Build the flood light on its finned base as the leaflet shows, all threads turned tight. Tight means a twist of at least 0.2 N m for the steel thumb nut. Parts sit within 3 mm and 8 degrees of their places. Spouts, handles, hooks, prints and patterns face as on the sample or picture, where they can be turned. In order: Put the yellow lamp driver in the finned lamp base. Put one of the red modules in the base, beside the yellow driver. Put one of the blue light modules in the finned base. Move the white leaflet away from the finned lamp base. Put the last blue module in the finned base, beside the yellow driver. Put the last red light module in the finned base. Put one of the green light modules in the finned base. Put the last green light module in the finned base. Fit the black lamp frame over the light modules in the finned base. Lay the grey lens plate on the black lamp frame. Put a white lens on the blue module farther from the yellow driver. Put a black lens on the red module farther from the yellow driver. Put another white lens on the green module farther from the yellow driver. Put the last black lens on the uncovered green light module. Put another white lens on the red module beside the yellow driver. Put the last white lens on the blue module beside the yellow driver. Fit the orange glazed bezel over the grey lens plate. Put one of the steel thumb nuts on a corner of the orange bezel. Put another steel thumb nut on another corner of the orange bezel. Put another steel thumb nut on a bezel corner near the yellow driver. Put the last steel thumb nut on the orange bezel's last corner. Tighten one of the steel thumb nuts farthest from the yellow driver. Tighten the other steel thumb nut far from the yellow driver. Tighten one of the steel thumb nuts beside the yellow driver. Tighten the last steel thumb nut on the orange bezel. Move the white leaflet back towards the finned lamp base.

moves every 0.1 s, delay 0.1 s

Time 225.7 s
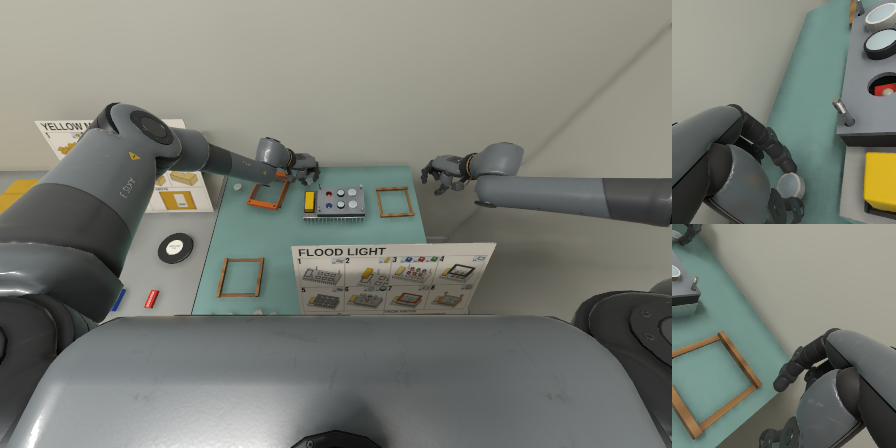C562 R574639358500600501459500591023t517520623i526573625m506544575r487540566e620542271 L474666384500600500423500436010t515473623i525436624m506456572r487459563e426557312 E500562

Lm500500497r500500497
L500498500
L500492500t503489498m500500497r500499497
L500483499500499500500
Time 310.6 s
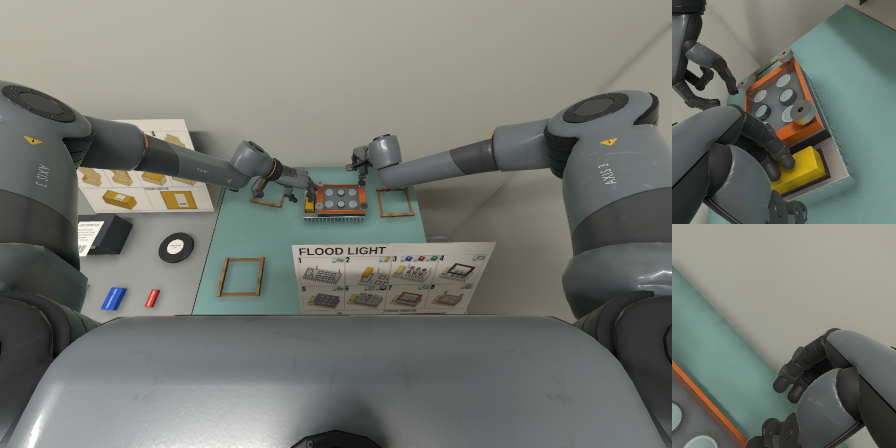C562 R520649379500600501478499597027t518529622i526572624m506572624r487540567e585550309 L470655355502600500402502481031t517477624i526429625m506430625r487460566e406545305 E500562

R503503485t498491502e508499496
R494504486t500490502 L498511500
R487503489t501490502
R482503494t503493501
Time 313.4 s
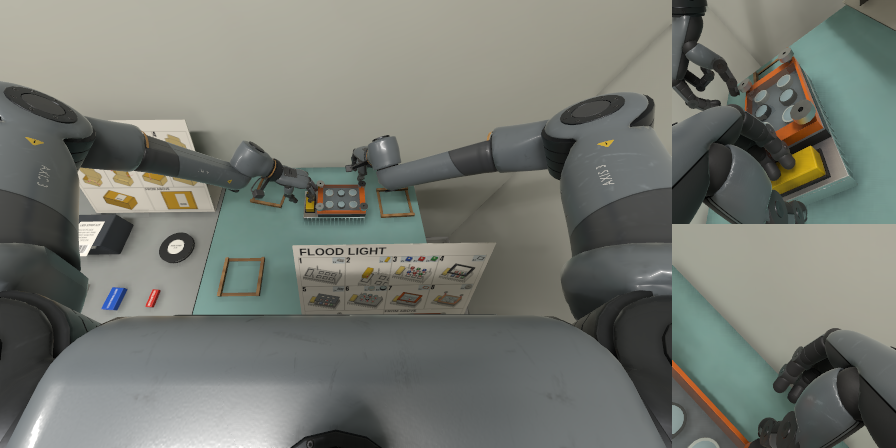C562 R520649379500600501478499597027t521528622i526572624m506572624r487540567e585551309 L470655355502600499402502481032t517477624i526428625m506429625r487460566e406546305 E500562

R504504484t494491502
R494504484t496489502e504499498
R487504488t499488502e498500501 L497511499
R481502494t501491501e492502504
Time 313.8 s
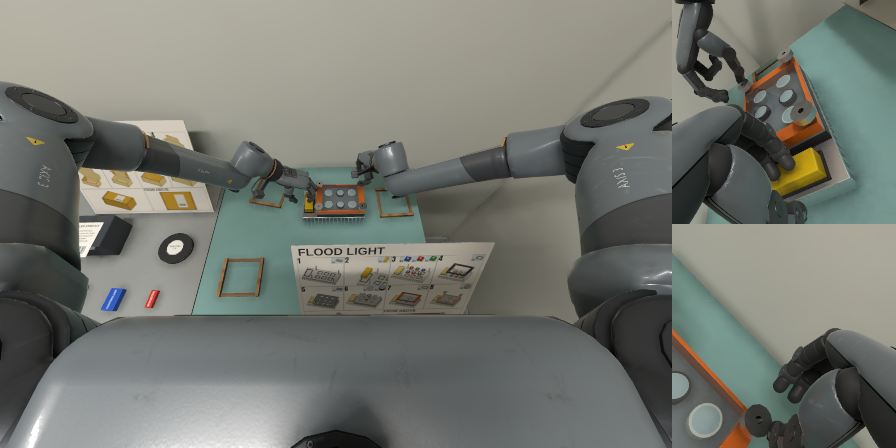C562 R522649374500600501478499598030t513526623i526572624m506572624r487540567e588550307 L470655355502600500402502481030t517477624i526431624m506430624r487460566e406546305 E500562

R480502500t503496501e488502506 Li501492502m500499501
R483502509t505501500 L496510500
R488502515t506505500 L496511499
R498501518t506508500
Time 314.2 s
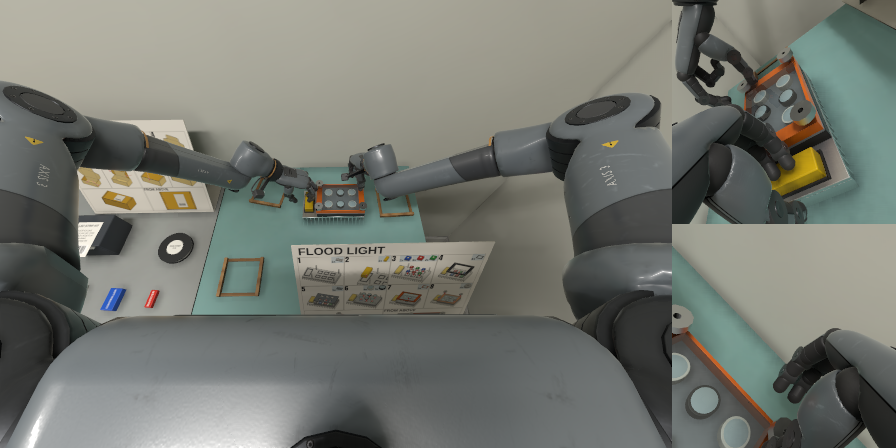C562 R515650373500600500477500597044t513512624i526572624m506572624r487540567e584551309 L470655356502600500402502481031t517477624i526429624m506429624r487460566e406546306 E500562

R507501518t503510499 L498512500
R514501513t501510499 L499512500
R519502508t498508499
R521503501t497504500
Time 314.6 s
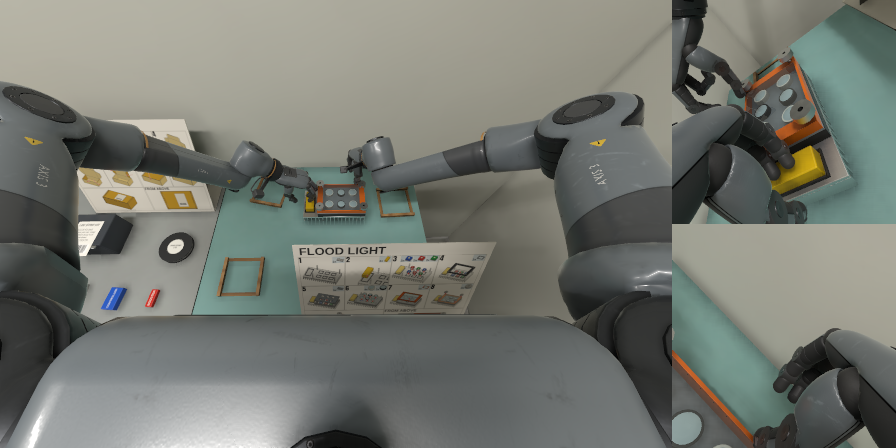C562 R516649379500600500477500597035t523521624i526572624m506572624r487540567e582551310 L471655356502600500402502481032t517477624i526428625m506429625r487460566e406546305 E500562

R518503493t496500500 L499512500i500495502
R511504487t494495501
R504504484t494491501e508497496 L498511500
R494504484t495487502e504500498
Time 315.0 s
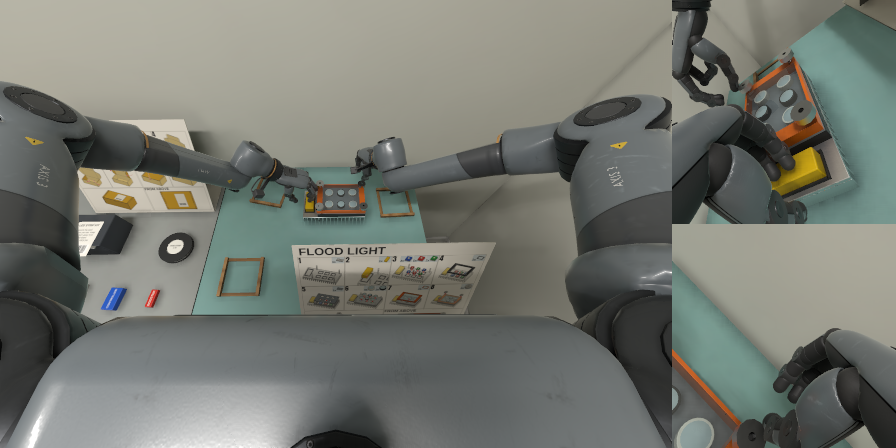C562 R522649377500600501478499598023t519533622i526572624m506572624r487540567e587551307 L471655355502600500402502481030t517477624i526430625m506430625r487460566e406546305 E500562

R487504486t498485502e501503499 L496511499
R490506486502500501500t501488502e505507496 Li501491501
R495504489505500501500t503493501 L497512500
R500503493503500501500t504500500 L497512499
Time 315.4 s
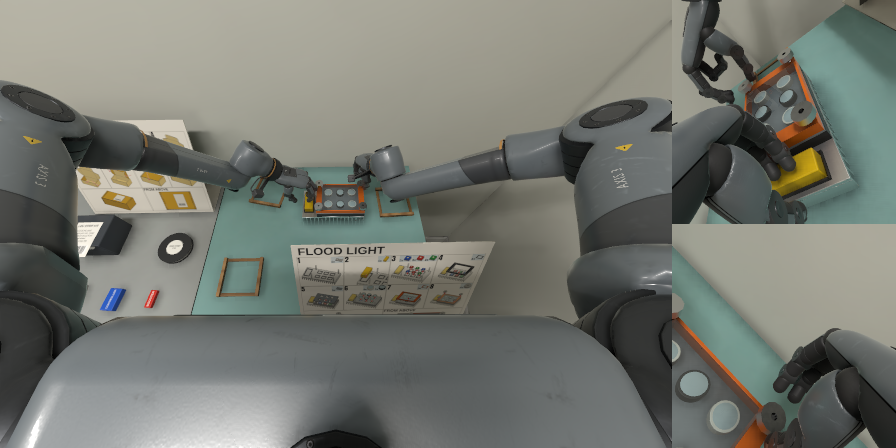C562 R520650371500600502478498597037t513518623i526572624m506572624r487540567e589552307 L470655355502600500402502481030t517477624i526430625m506429625r487460566e406545305 E500562

R501503498t504502500
R502503501t504503500 L499511500
Rt503504500
R499503502t502504500
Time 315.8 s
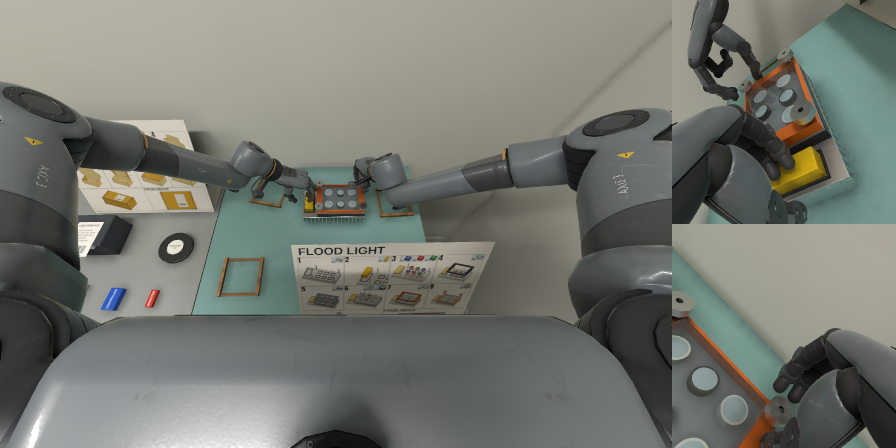C562 R520650369499600505478495597038t516518624i526572624m506572624r487540567e591553305 L470655356502600500402502481031t517477624i526429625m506429625r487460566e406546305 E500562

R498502506497500499500t501504500
R497501510495500499500
R491501510496500499500
R485501508t500501500
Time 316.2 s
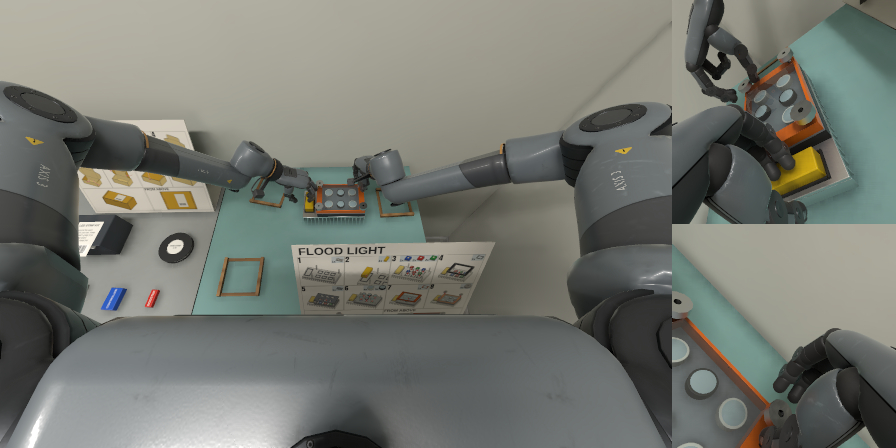C562 R519650371500600502478498597034t518521624i526572624m506572624r487540567e589552307 L470655356502600500402502481031t517477624i526429625m506430625r487460566e406546306 E500562

R485500512
R490500517
R498501519t499504499e489497505
R507502518e494496503
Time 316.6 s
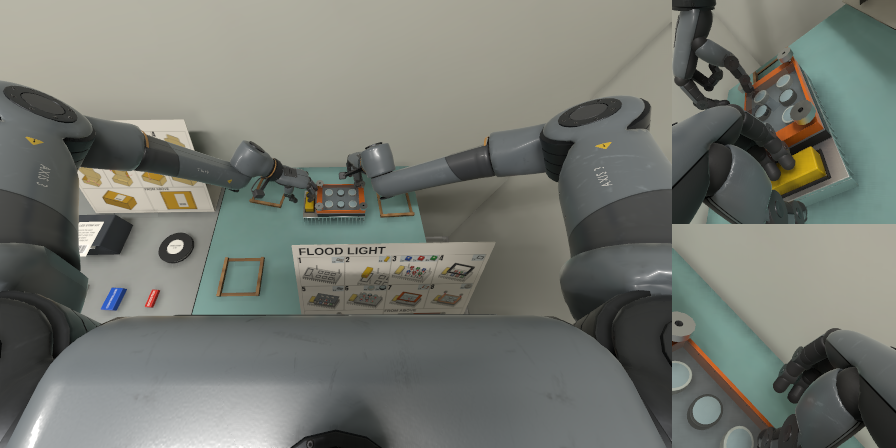C562 R514650375500600500478500597035t518520624i526572624m506572624r487540567e583552310 L470655356502600500402502481031t517477624i526429625m506429625r487460566e406546306 E500562

R514502513t498502499e503500499
R519502508t497501499e508499497
R520502500t496498500
R517503492t495496500
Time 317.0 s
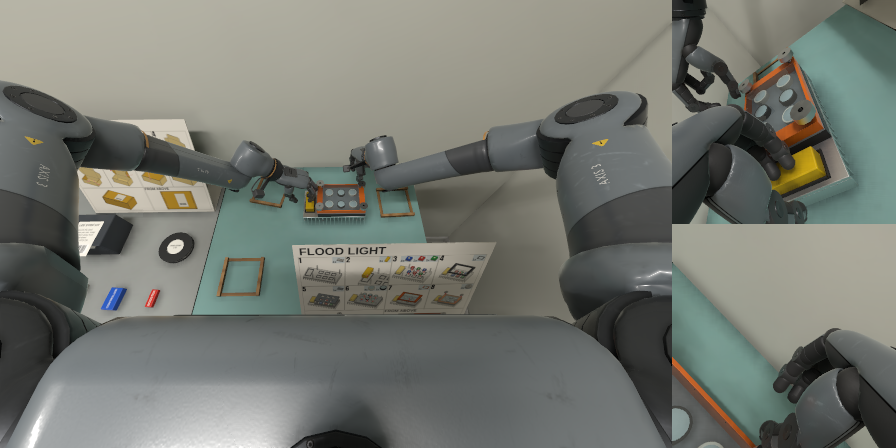C562 R518650380500600500478500597029t519526623i526572624m506572624r487540567e583551310 L471655355502600500402502481031t517477624i526429625m506429625r487460566e406546305 E500562

R511503486t496494501
R502503483t498492501
R493504484t500491502
R487503488
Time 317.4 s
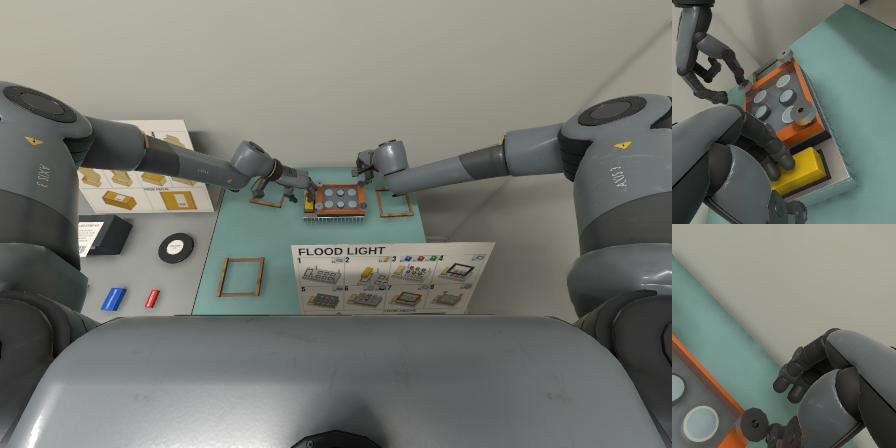C562 R523650375500600500478500597032t513524623i526572624m506572624r487540567e588550307 L470655355502600500402502481030t517477624i526430624m506430624r487460566e406546305 E500562

R482502496t503497501 Lm500499500
R482501503
R486501511t503501500
R491501516t502503500
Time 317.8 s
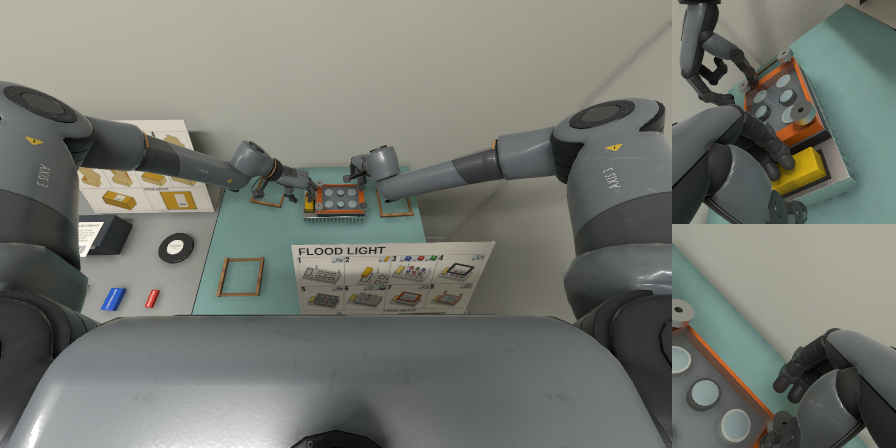C562 R516650372500600500477500597039t515517624i526572624m506572624r487540567e586552308 L470655356502600500402502481031t517477624i526430624m506430624r487460566e406546306 E500562

R499501519t501504500e491498504
R507502518t500505499e493497504
R514503513t499505499
R520502508t497504499
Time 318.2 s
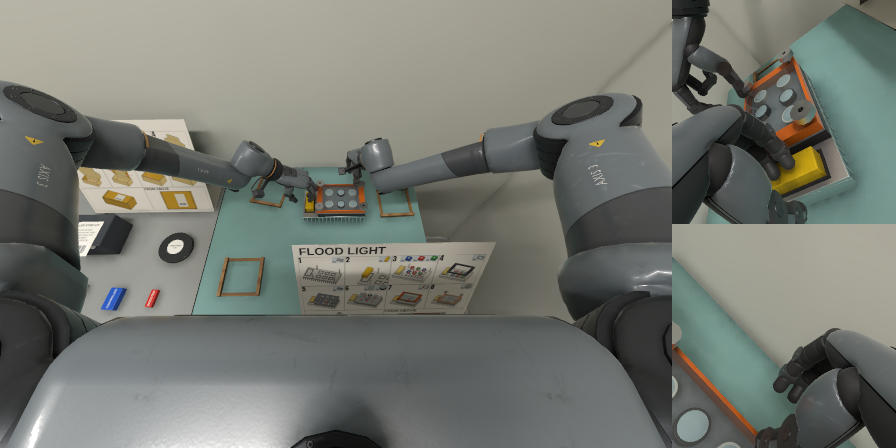C562 R515650378500600500477500597036t520519624i526572624m506572624r487540567e581552310 L471655356502600500402502481031t517477624i526429625m506429624r487460566e406546305 E500562

R521502500t495501500 L498511499
R519503492 L499511500
R512504486t495494501
R503504483t497491501 Li500494502
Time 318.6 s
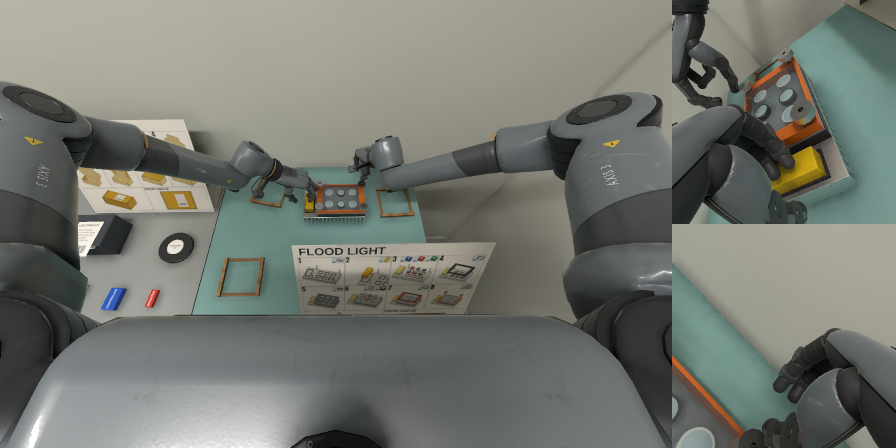C562 R522649378500600501478499597027t517529622i526572624m506572624r487540567e586550308 L470655355502600500402502481031t517477624i526429624m506429624r487460566e406546305 E500562

R493504484t499490501 L497511499
R488503486t501491501
R491503488502499501500t502495501
R497503491505500501500t503499501
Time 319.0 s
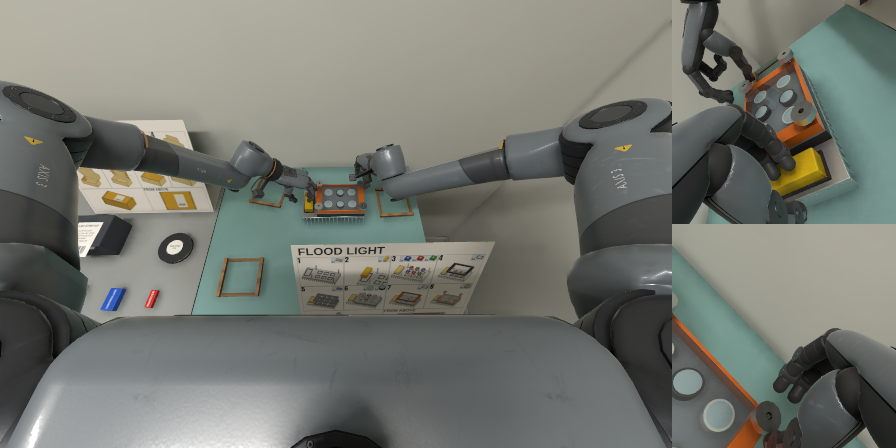C562 R520650372500600500477500597037t513519623i526572624m506572624r487540567e588551307 L470655355502600500402502481030t517477624i526431625m506429624r487460566e406546305 E500562

R501503494t502502500 Li501493501
R502503499501500501500t502503500
Li501493501
Rt502502500
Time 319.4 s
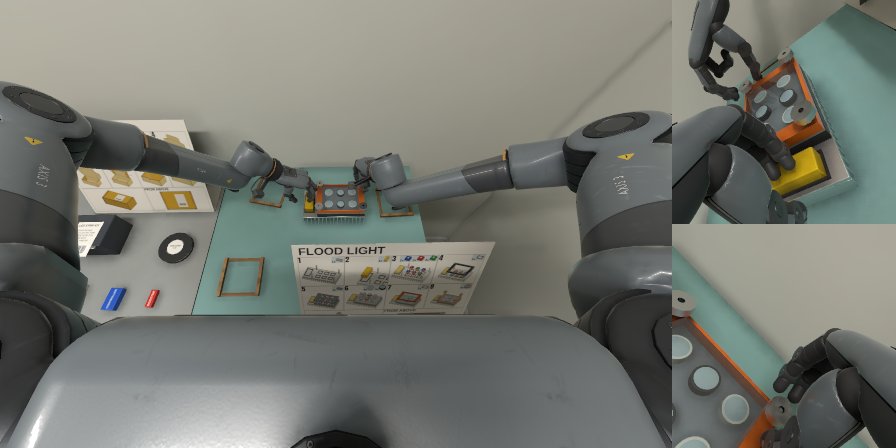C562 R520650369499600505477495597036t516520624i526572624m506572624r487540567e591554305 L470655356502600500402502481031t517477624i526430625m506429624r487460566e406546305 E500562

R500503502500496500500t501502500
R500503502499478499500t501506499i500498500m500498500r500500499e502491500
R501503503499459499500t501510498i500496499m500496499r500500497
R502503503500449499500t500501500i500499500m500499500r500500501
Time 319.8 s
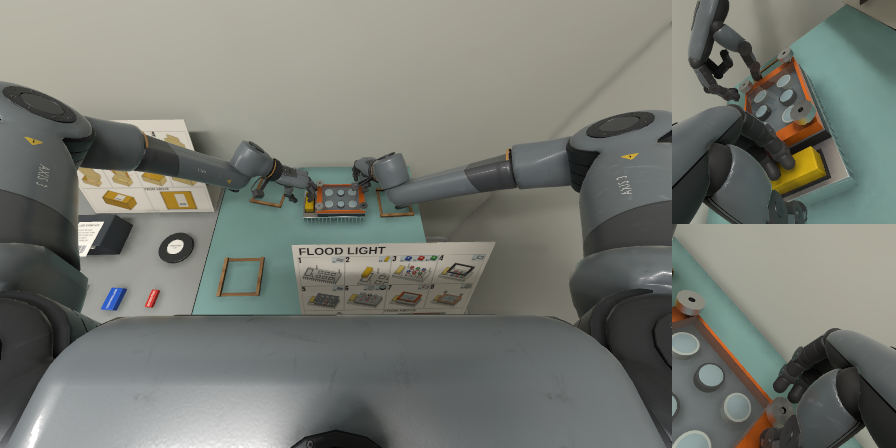C562 R520650369498600505464495593034t517522624i526572624m506572624r487540567e592552305 L470655356502600500402502481031t517477624i526429625m506429624r487460566e406546306 E500562

R502502502500447500500t499497500i500501500r500500501
R501501503499447500500t499494501m500502501e479494512
R501501503499447499500t500497500
R501502503499447499500
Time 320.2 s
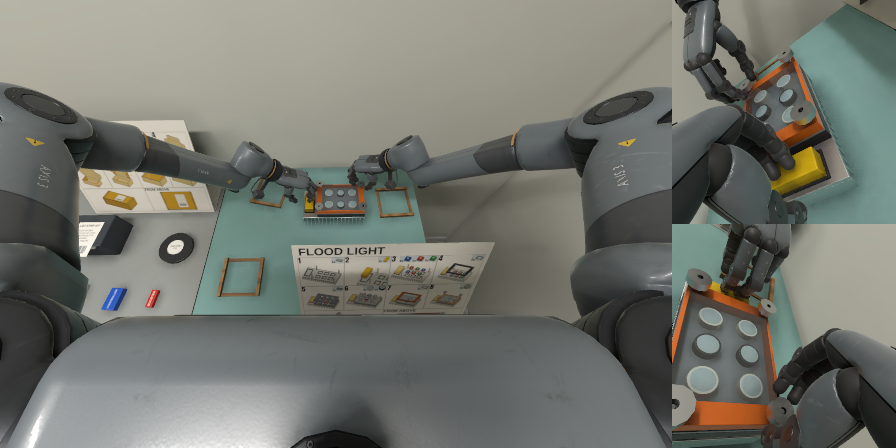C562 R520650369496600503409495541032t517523623i526571624m506571624r487540567e587548308 L470655356502600500402502481031t517477624i526429625m506429624r487460566e406546305 E500562

R501502503499451500500
R501501502499469500500
R500501501499488499500
hold
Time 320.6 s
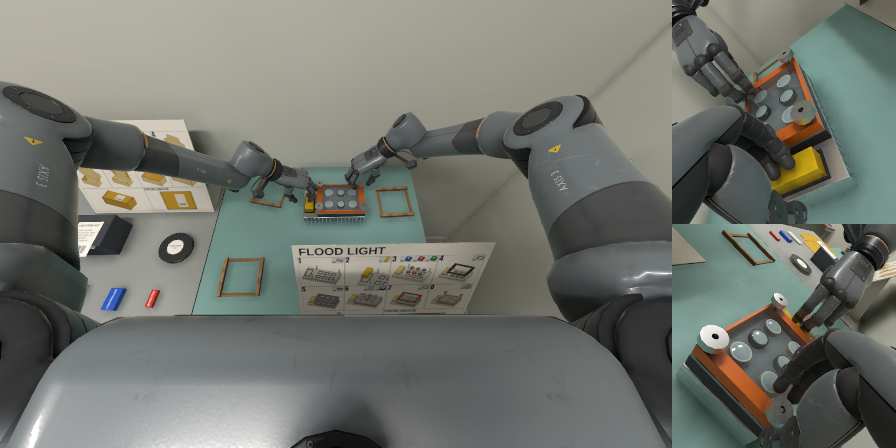C562 R520650369495600500403495477033t517522623i526571624m506571625r487540567e574555313 L470655355502600500402502481031t517477624i526429625m506429624r487460566e406546305 E500562

hold
Rt500502500i500499500m500497500 Li501494501
R500501503t500504500i500496500m500495500
Rm500495500
